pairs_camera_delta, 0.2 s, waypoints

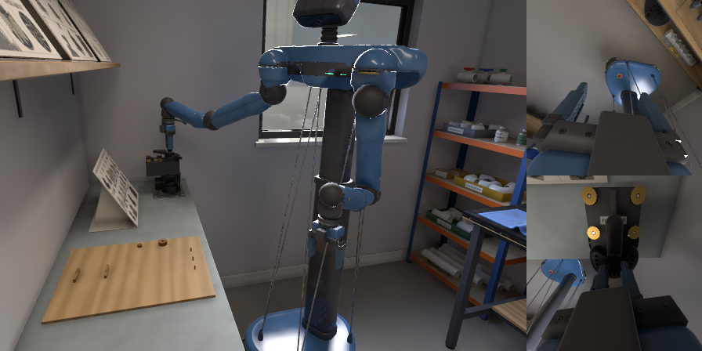R -507 -158 1857, -4 95 30, -47 -28 83, 26. L 202 272 1125, -4 95 30, -74 -23 64, 94. Base. Camera 1541, 4 -95 -30

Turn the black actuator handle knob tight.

R: position x=+0 y=+0 z=+0 rotation rx=+0.9 ry=-25.2 rz=-8.2 grip=-17 | L: position x=+0 y=+0 z=+0 | base forward=+0 left=+0 turn_left=+0.0
